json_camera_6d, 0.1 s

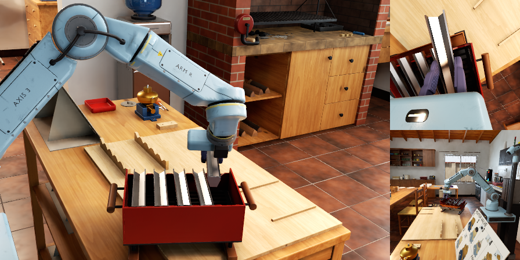R 57 70 1053, -4 63 77, 100 4 2, 29. Base. Camera 657, 4 -92 -38
{"arm": {"position": [0.057, 0.070, 1.053], "rotation": [0.016, -0.774, 0.633, 0.999, 0.039, 0.022], "gripper": 0.029}, "base": [0.000, 0.000, 0.000]}

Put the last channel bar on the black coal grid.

{"arm": {"position": [0.076, 0.086, 1.029], "rotation": [-0.048, -0.776, 0.629, 0.996, 0.011, 0.089], "gripper": 0.000}, "base": [0.000, 0.000, 0.000]}
